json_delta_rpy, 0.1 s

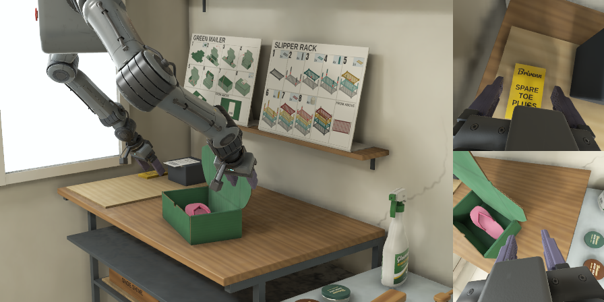R 413 -161 204, 39 62 -68, 82 -57 -4, 45. L 264 676 35, 50 28 -82, 50 -87 0, 87. Base. Camera -10 -1869 695, 21 95 -23, 98 -22 0

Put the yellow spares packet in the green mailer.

{"left": {"position": {"x": 0.3, "y": 0.3, "z": -2.6}, "grip": 0.84}}
